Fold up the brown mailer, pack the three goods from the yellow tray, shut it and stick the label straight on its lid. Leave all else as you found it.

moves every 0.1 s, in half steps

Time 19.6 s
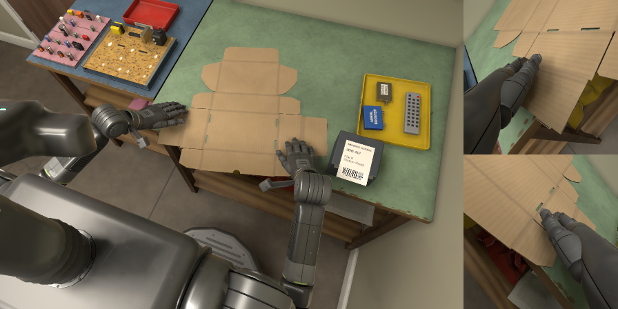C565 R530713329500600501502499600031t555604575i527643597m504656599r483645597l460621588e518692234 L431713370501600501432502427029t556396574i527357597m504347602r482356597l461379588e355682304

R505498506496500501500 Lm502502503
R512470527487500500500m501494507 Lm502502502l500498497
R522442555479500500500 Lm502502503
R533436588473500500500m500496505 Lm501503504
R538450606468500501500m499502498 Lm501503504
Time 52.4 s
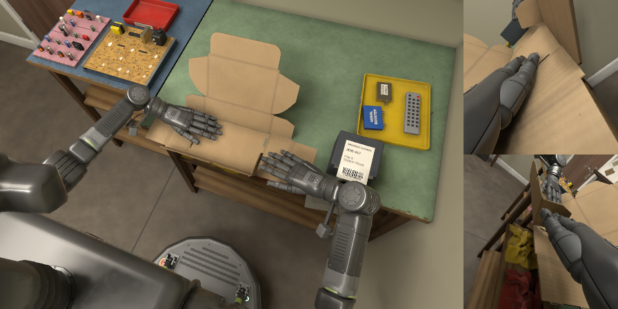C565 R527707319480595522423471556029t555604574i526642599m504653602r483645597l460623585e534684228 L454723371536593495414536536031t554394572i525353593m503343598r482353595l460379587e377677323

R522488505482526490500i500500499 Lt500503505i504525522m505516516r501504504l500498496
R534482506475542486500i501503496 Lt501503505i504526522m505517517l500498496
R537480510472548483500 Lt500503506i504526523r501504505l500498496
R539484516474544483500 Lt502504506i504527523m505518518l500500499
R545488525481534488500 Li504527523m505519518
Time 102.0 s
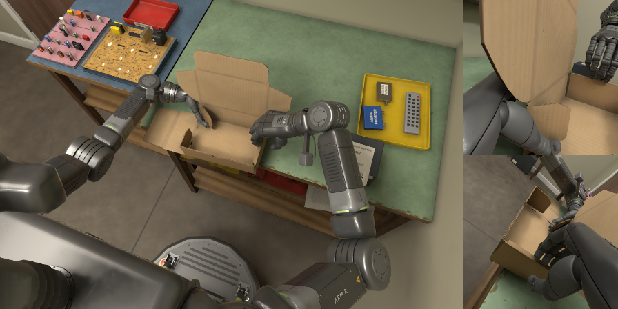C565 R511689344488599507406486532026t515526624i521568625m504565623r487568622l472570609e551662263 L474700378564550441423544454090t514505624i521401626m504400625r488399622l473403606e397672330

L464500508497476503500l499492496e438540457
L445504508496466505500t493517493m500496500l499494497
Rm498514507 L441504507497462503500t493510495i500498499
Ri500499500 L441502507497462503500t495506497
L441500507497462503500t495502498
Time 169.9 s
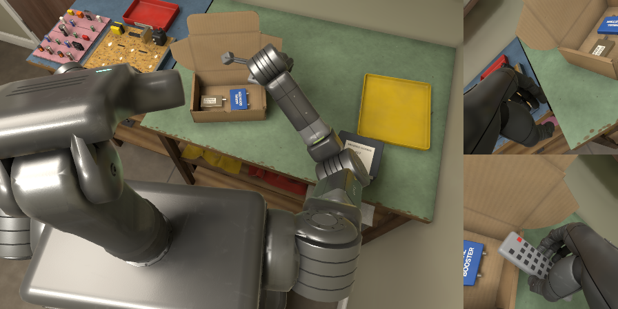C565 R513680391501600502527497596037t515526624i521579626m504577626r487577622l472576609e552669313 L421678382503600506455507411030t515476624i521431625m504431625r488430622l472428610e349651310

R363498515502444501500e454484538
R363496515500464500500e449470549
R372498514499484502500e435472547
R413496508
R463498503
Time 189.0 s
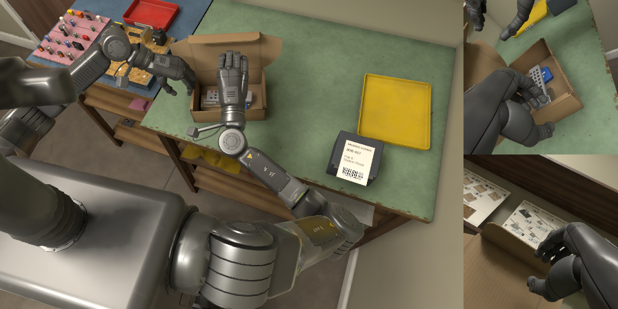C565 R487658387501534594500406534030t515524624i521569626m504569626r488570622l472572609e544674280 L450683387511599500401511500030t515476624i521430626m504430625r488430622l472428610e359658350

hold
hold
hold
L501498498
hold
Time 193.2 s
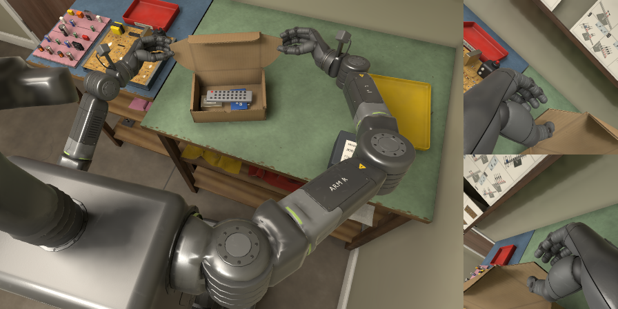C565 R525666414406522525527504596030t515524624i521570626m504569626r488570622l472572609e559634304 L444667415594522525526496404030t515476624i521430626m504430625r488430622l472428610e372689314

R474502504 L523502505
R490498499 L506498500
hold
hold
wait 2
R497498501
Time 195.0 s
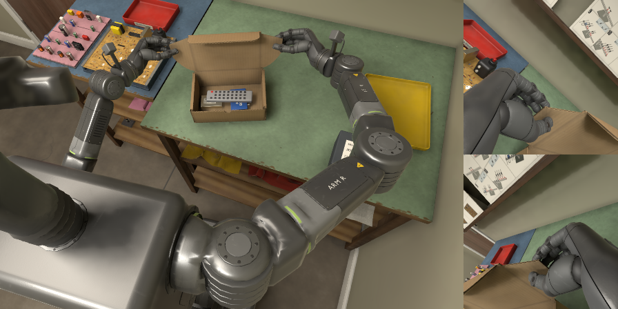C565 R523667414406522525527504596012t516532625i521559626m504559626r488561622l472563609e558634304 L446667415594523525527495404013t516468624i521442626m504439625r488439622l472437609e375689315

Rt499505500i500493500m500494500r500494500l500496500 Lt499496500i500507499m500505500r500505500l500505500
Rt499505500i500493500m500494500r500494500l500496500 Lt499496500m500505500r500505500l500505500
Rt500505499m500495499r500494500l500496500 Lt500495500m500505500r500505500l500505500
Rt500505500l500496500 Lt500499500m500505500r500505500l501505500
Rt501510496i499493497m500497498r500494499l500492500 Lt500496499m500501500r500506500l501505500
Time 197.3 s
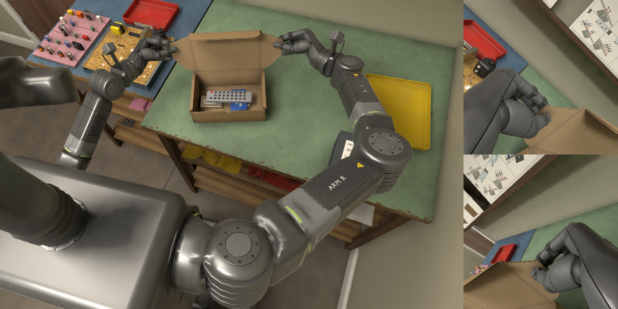C565 R523667414406522525527504596000t515539624i518551625m505551625r488551622l472549609e558634304 L446667415594523525527495404000t516461624i522449625m504448624r488448622l472451609e368687318

Le421456538
Le427452540
Le435450540
Le442448538
Le448446538
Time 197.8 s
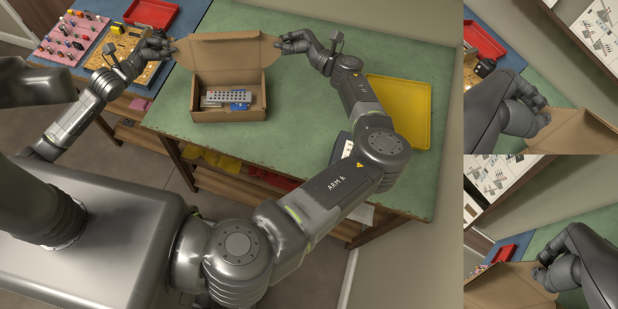C565 R523667414406522525527504596000t515539624i518551625m505551625r488551622l472549609e558634304 L446667415594523525527495404000t516461624i522449625m504448624r488448622l472451609e352676327

Lt501473488m500504498r501505497e455446536
Le459446535
Rt502527487i501482492m499494497 Le466446535
Le468444534
R499496496500504500500 L500498494500494500500e484464524
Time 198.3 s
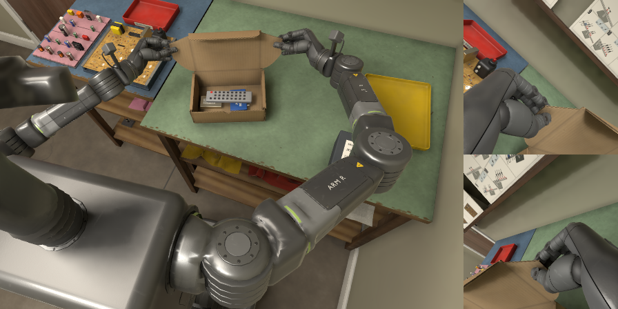C565 R523667414406522525527504596000t515539624i520551626m504551625r488551622l472549609e558634304 L446667415594522525527495404000t516461624i522449625m504448624r488449621l472451609e343664335

R496496486500518500500i499483492 L507498477499466502500e525526493
R495496477501536498500 L513496458501436503500e579584468
R491494468501548498500i498484493m501495498 L519494445501422503500
R486494464501552498500i497486494 L528494444499426502500
R477498459499556497500 L537496451499434502500e650572476
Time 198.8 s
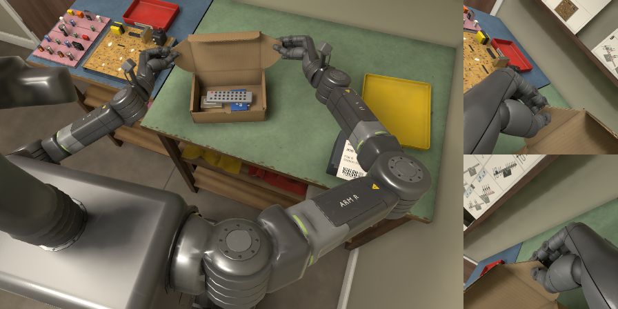C565 R523666410417523550552504585000t515539624i525551626m503552625r488552622l472549609e565638291 L447666408574524563565497424000t515461624i522449625m504448624r488448622l472451609e360678330

R466500456499560497500 L542496461499440502500e652548485
R458498455499560497500t502526488i498483492m501493497r501494497e460612454 L545498470499446502500e645528491
R452498460501556498500e446604479 L550498476497452501500t501474488r500504498
R448500471500550500500i500481491e440586504 L549498484499458502500
R446500479502546501500i502480490r500496498e434572523 L547498492499462502500
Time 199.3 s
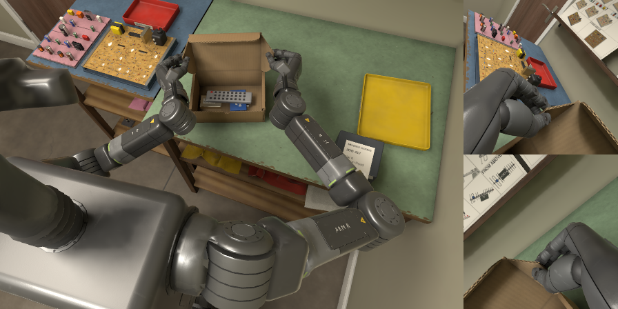C565 R517666402448526582585502553000t514540623i517552626m504552625r488551621l472549609e557659282 L456666402541525588591498458000t515461624i522449626m504448624r488449621l472451609e392684327

R445502487500542500500 L535500496500472500500
R447500494501538498500i500481492r500498499
R457500497500528500500 Lt501473487m500503499r501501500
Ri499482492 L503498497
hold
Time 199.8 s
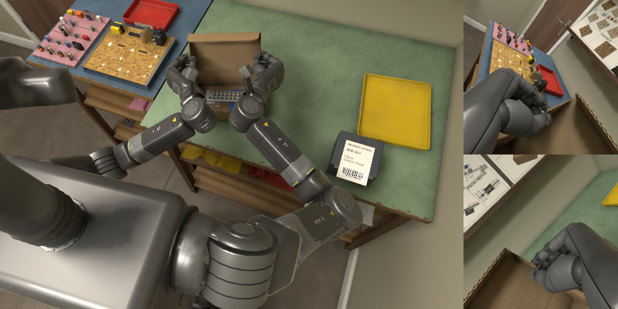C565 R510666401473526593596501528000t515538624i521552626m504552625r488549620l472549609e544670289 L459666402528524593596498471000t515461624i522448626m504448624r488450620l472451609e402683327

R489500501t501528487r500500501 L507498498497504501500
Ri500481491
hold
Rr500498499
Ri498482492
hold
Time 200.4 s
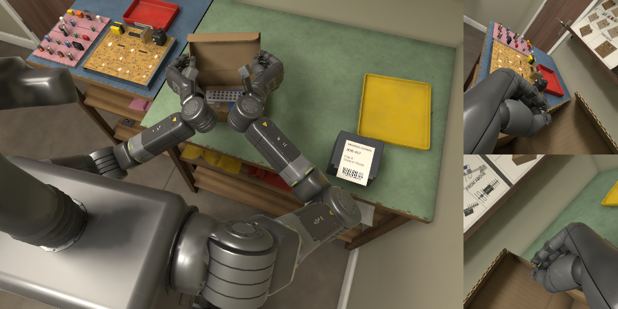C565 R510666401474526593596501527000t516538624i522552626m504552625r487550621l472549609e543670289 L459666402528525593596499471000t515461624i522448626m504448624r488450621l472451609e402683327

R490498499500494500500t500519493i498488496m500496498r500499500 L500498500498510499500t500482493i498512495m501502499r500501500
R499498497497484501500t500504499i499497499m500499500r501500500 L486498506496528499500t500496499i499503499m500501500r500501500
R509498497495470503500t500499500i499500500m500501500r500501500l500501500 L469498511494546498500t500501500i500499500m500499500r500499500l500499500
R523498501497458503500t500499500i501504501r500502500l500502500e573446462 L458498514496556499500t500501500i500499500m499498500r500498500l500498500
R534498505499450504500t499499499i500503500m500502500r500503500l500503500 L453498515499556497500t500501499i500498500m500497500r500497500l500497500
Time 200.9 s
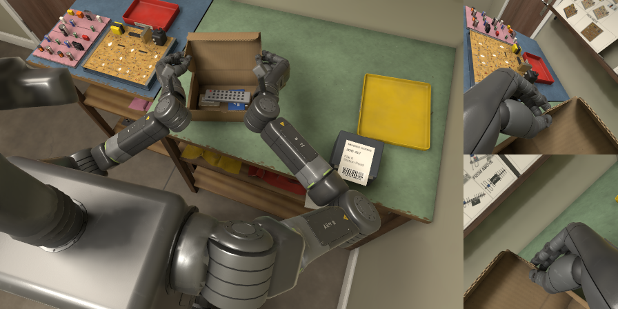C565 R512666401456527586589504544003t516535625i522554627m504553626r487551621l473550609e551665285 L455666404553527581584497446003t516464625i522446626m503447624r488449621l472450609e387684327

R544496506499448502500t499499499i501505500m500503499r500503500l500503500 L452498512499552497500t500501499i500498500m500497500r500497500l500497500e358480505
R549492497499452502500t499494500i500510499m500508500r500507500l499507500 L448494505499546496500t500506499i500490500m500493500r500492500l500491500e363470503
R559484479501464503500t499488500i500515497m500513500r500512500l499515500 L435486486499536497500t500511500i500487499m500488501r500487500l500483500e368464492
R566482464502472494500t500485500i499517498m500514500r500516500l499520501 L430484470500528506500t500515501i499487499m500488501r500483501l500479500e379460485
R561488460501476469500t500483500i500516499m500515500r500518501l501517501 L436488463505524531500t500517501i499483500m500484501r499481501l501481500e392450495
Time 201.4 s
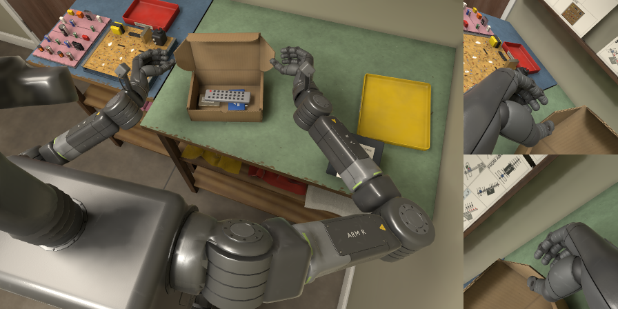C565 R524664397432527568571503570032t515522624i521570625m504568625r487566621l472569610e566648275 L442664401575528560563497422029t515476624i522432625m504433625r488432621l472429609e356678327

R551498466503478444500i500513501m500513500l500514500 L446498471512522556500m500486500l500486500e407440508
R543504478506478428500t500494500m500509500r500510500l501511499 L453504483514522569500r499491500l500492500e423432520
R535506494507478425500t500499500 L463506499513522573500r500496500l500496500e441432528
R519502521506478427500 L482504524513522573500e472440543
R499498544506478427500 L505498544513522573500e501450557
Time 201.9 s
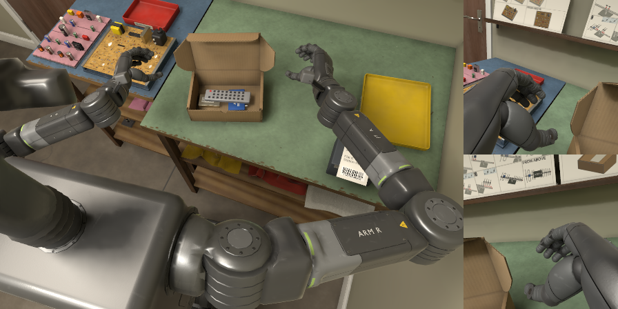C565 R533666395446560558547464581050t515514624i521579625m504579625r487579621l473582609e572633273 L433666401560561552538535415050t515486625i521421626m504421625r488420622l472418609e339663332

R484494556506476427500r500501500 L518492556513522571500e521454565
R479492559506478427500 L524492556513522571500e530456564
R476492555505480432500 L525492554512522567500e534460559
R477490554505484443500 L526492552512518556500e536466551
R479492552503490465500 L522494551506510533500
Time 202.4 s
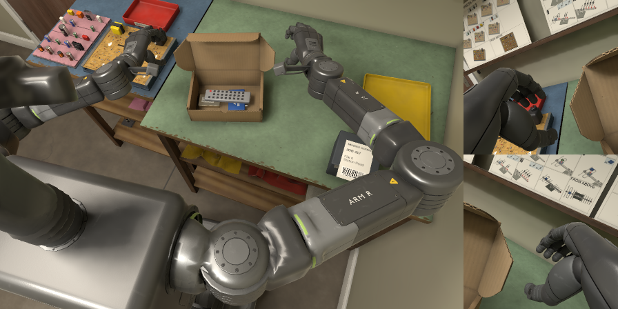C565 R530666409475580555508445583050t515514624i521579625m504579625r487580621l473582609e569621290 L438666414530580552499554416050t515486625i521421626m504421625r488420622l472418609e346653346

R483494547 L518494543
R488496530 L511496526
hold
hold
hold
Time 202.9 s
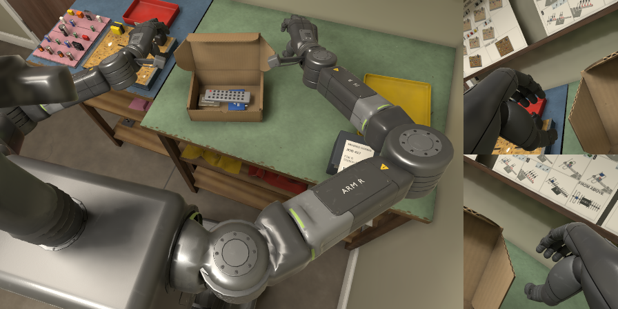C565 R528665414477581554506445583050t515514624i521579625m504579625r487580621l473582609e566620297 L440666419528581552498554416050t515486625i521421626m504421625r488420622l472418609e350652349

hold
hold
L500500500
hold
L501500498
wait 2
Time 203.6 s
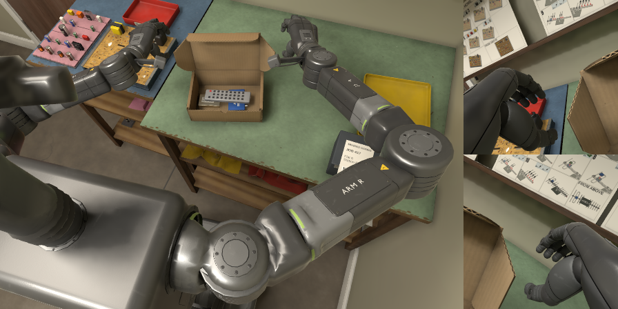C565 R528665414477581555506445583050t515514624i521579625m504579625r487580621l473582609e566620297 L440666419528581552498555416050t515486625i521421626m504421625r488420622l472418609e351652349

hold
hold
Re501514496
Re500530494
Re499542491
Re499538491
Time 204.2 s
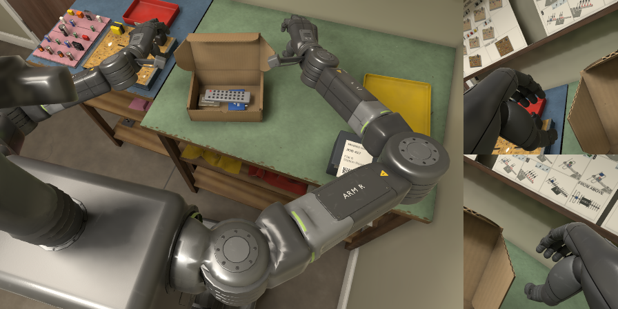C565 R528665414477581554506445584050t515514624i521579625m504579625r487580621l473582609e566624296 L440666419528581552498555416050t515486625i521421626m504421625r488420622l472418609e351652349

Re497542491
Re494544492
Re492548491
Re490550493
Re488552492
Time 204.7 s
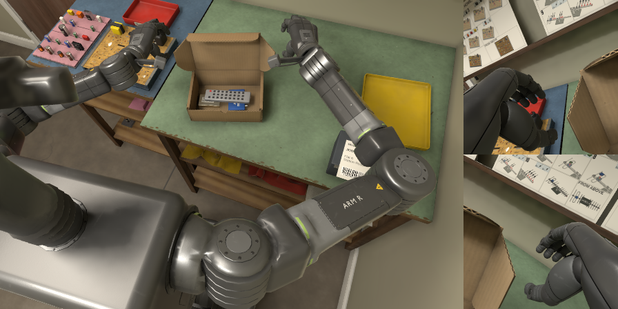C565 R528665414477581554506445584050t515514624i521579625m504579625r487580621l473582609e565634294 L440666419528581552498554416050t515486625i521421626m504421625r488420622l472418609e351652349

Re483554493
Re479558493
Re474562496
Re470566497
Re463568499
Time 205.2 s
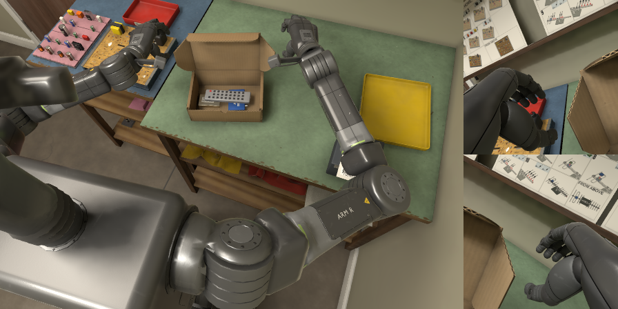C565 R528665414477581554506445584050t515514624i521579625m504579625r487580621l473582609e560648292 L440666419528581552498554416050t515486625i521421626m504421625r488420622l472418609e351652349

Re455568503
Re448568505
Re441568509
R498498499e433568512
Re433560514
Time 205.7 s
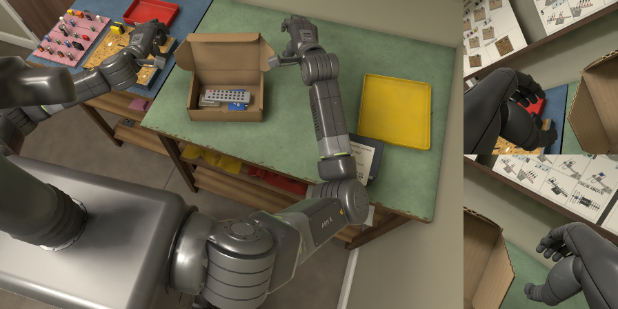C565 R528665414477581555506445583050t515514624i521579625m504579625r487580621l473582609e547664294 L440666419528581552498554416050t515486625i521421626m504421625r488420622l472418609e351652349

hold
R499498497
hold
L501498498
hold
hold
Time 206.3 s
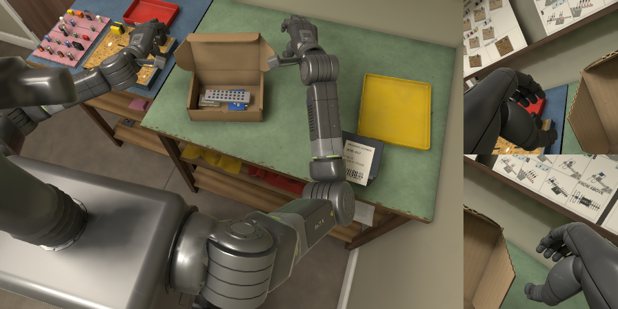C565 R528666414477581555506445583050t515514624i521579625m504579625r487580621l473582609e542668295 L440666419528581552498555416050t515486625i521421626m504421625r488420622l472418609e351652349

Le506520489
Re493504502 Le516546476
Le525564466
Le533570462
Le540568460
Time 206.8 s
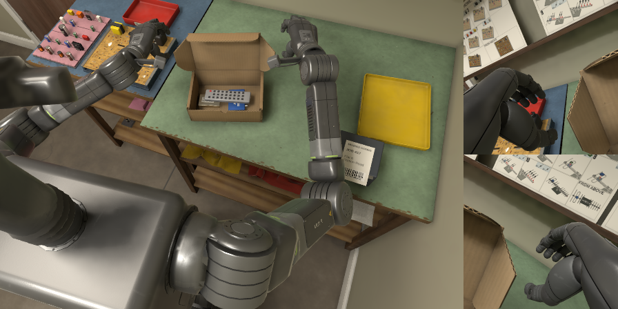C565 R528666414477581554506445584050t515514624i521579625m504579625r487580621l473582609e541669295 L440666419529581552497554416050t515486625i521421626m504421625r488420622l472418609e355662344

Le547568458
Le552566456
Le558562455
Le560554456
Le543536470
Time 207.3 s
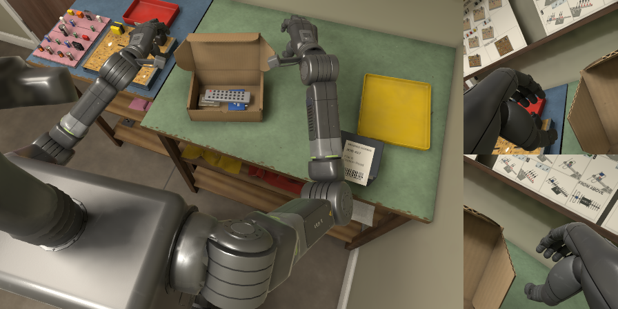C565 R528666414477581555506445583050t515514624i521579625m504579625r487580621l473582609e541669295 L440666419529581551497554416050t515486625i521421626m504421625r488420622l472418609e367677334

hold
L498498499
hold
hold
R478498491500508500500 L520496490501498498500
R460498481500514500500 L539494483501496498500
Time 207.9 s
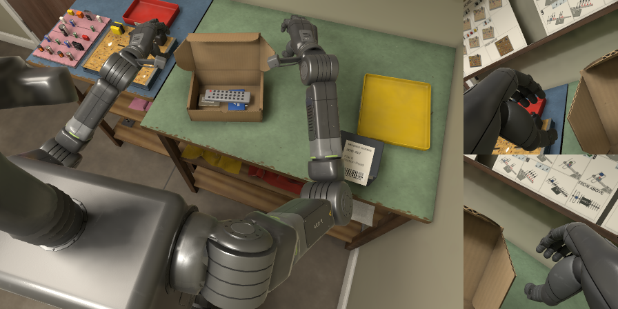C565 R527666414478581555507445583050t515514624i521579625m504579625r487580621l473582609e541669295 L441666419528581552498555416050t515486625i521421626m504421625r488420622l472418609e370679332

R457498478499516502500 L541494477501494498500
R474496481500514500500 L524496483500492500500
R482498484500510500500 L516498484500490500500
R480496485500510500500 L516498484500490500500
R478498485500512500500 L518498483500490500500
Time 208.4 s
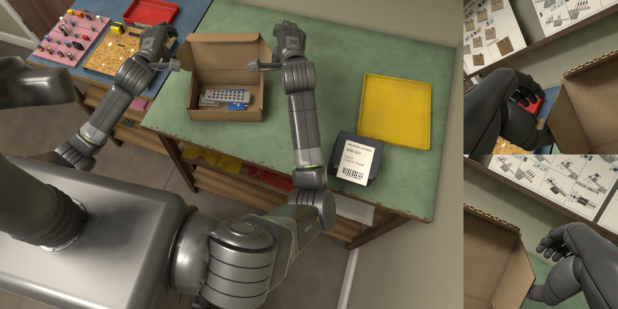C565 R521666409483581557516445582050t515514624i521579625m504579625r487580621l473582609e533676293 L448665415525580554504555416050t515486625i521421626m504421625r488420622l472418609e379682331

R477496486500512500500 L517498485500488500500
R476498488500512500500 L517498486500488500500e529502501
R477498493500512500500t501500500 L518498489500488500500t500499499e521496507
R475498494500510500500 L519498491500490500500e515492513
R476498497497504501500 L520498496499496497500e510490514
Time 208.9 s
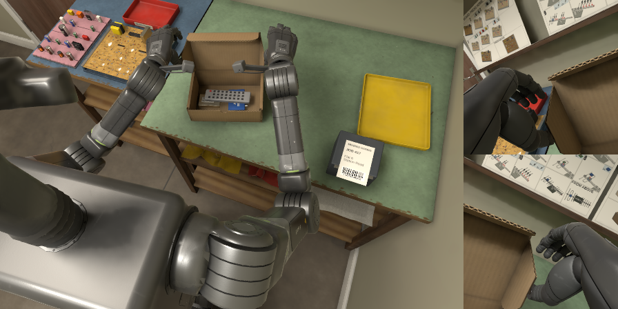C565 R516665407489580558525445580050t514514624i521579625m504579625r487580621l473582609e525680293 L452665412520580556512555417049t514485624i521421626m504421625r488420622l472418609e386681332

R474502509487482515500e510484522 L523502507485520487500e490486520
R476502522475458528500t502499500e525462546 L526504519472544476500e466478529
R481502521473440540500e529454553 L519504519467562466500
R484502510478434543500e525454548 L512502508472566462500t502501501
R489502494487438540500 L504500493481562460500t503501501e430486503
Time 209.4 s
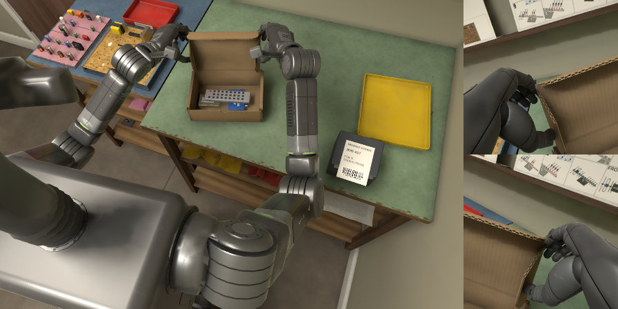C565 R510667410455582535506463593050t514514624i521580625m504579625r487580621l473582609e529673302 L458667414549582528490537408050t513485624i521421626m504421625r488420622l472418609e377677337

R491500474502460526500 L500500473498538474500
R493506456514486509500t503500500 L497508455512514489500
R494516446521502498500 L498516445520498498500t503500500
R493522448522506496500 L498524447523494501500t503500500
R494530454522504496500 L500530454523494501500t503500500
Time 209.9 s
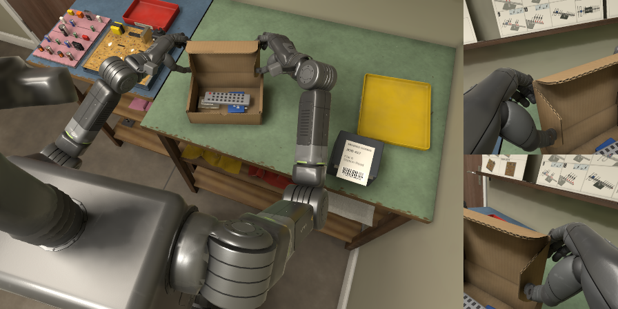C565 R508669401443575534494455589051t515514624i521580625m504579625r487580621l473582609e530677294 L458669405562575525480545413050t515486624i521421626m504421625r488420622l472418609e369682328

R494532460525504495500i500499500 L498534460525496502500
R495534463526502496500 L499534464527498500500
R494534465526502496500t501500501 L499534464527498500500
R493534468526502498500 L500532466528496498500
R494534473526504498500 L499534470526496498500i500501499
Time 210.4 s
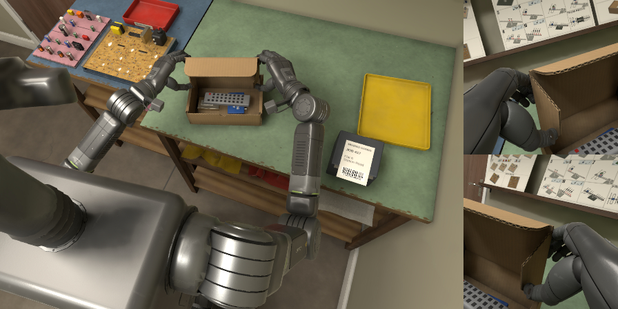C565 R507676393447568551494438578051t516514625i521581625m504579625r487580621l473582609e526686279 L458677397561568542482563424051t516486624i521420626m504421625r488420622l472418609e368689311

R495532477525504500500i499498500 L499532477524496497500
R497526484521504498500t501500500i499497500 L499526483520498498500
R498516493 L501516492513500500500t500500501i500503500
R498508499504500499500
Ri500497500
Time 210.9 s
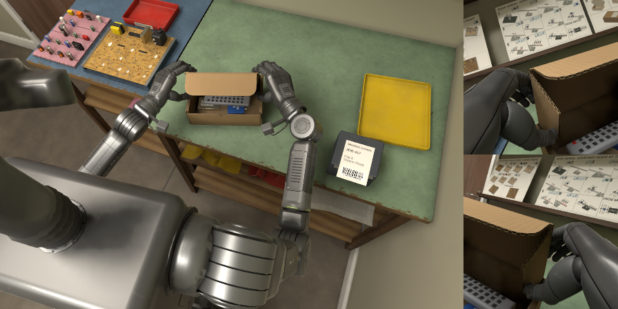C565 R507681390449560561495427568050t515514625i520580626m504579625r487580621l473582609e520689272 L458681394561560552484573434051t516486625i521419625m504421625r488420622l472418609e370692301

Rt501500499 Li499504500
Lt500500499
R497500495497500501500 L499502497498500499500
R497502491493498502500t500501500i501497499 L499502491494500498500
R497502484490498499500 L497504484489500501500i500504500
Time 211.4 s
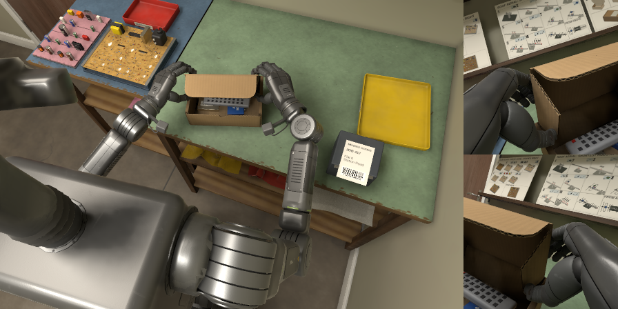C565 R507682389448562559495429570050t515514624i521579625m504579625r487580621l473582609e521689272 L458682393561561550484572432051t515486624i520420625m504421625r488420622l472418609e370692301

R497504482487498496500 L498504480486500504500
R497504484489500496500 L498504485488500505500
Ri500497500 L501502492
L501500498497500501500
Lt502499500
